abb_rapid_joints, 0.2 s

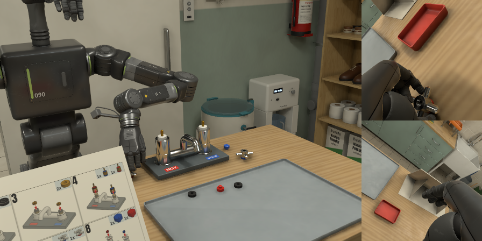R joints 139 3 -75 64 -90 107 -118, 436 39 1341, 0 0 -100, 100 0 0, 96, tips 15 -12 123, 21 106 124, 4 106 125, -13 107 122, -28 104 102. L joints 68 49 -74 119 46 -71 52, 470 138 867, 0 0 -100, -94 33 0, 22, tips 15 -21 125, 16 -72 126, 6 -43 73, -10 -41 64, -21 -39 58. Torso joints 259. Camera 1453 -177 1402, -84 43 -34, 46 88 -4
T_ROB_R: MoveAbsJ [138.9,3.3,-75.2,63.9,-89.8,107.1,-118.5], vmax, fine, tool0;
T_ROB_R: g_MoveTo 96.0;
T_ROB_R: Set_thumb [14.9,-12.0,123.1];
T_ROB_R: Set_index [21.1,105.6,124.2];
T_ROB_R: Set_middle [3.9,106.2,125.3];
T_ROB_R: Set_ring [-12.5,106.7,121.6];
T_ROB_R: Set_little [-28.2,104.4,102.2];
T_ROB_L: MoveAbsJ [68.3,48.5,-73.5,118.9,45.7,-70.8,51.6], vmax, fine, tool0;
T_ROB_L: g_MoveTo 22.2;
T_ROB_L: Set_thumb [15.2,-20.7,124.7];
T_ROB_L: Set_index [15.6,-72.2,125.5];
T_ROB_L: Set_middle [6.4,-43.5,72.9];
T_ROB_L: Set_ring [-10.3,-41.0,63.8];
T_ROB_L: Set_little [-21.4,-39.1,57.7];
Set_torso [258.9];

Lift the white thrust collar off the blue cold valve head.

T_ROB_L: MoveAbsJ [69.2,48.5,-73.0,119.3,46.8,-71.8,51.5], vmax, fine, tool0;
T_ROB_L: g_MoveTo 22.3;
T_ROB_L: Set_thumb [15.4,-20.8,124.7];
T_ROB_L: Set_index [15.5,-72.1,125.5];
T_ROB_L: Set_middle [6.5,-43.6,73.4];
T_ROB_L: Set_ring [-10.3,-41.0,65.8];
T_ROB_L: Set_little [-21.4,-39.1,59.7];
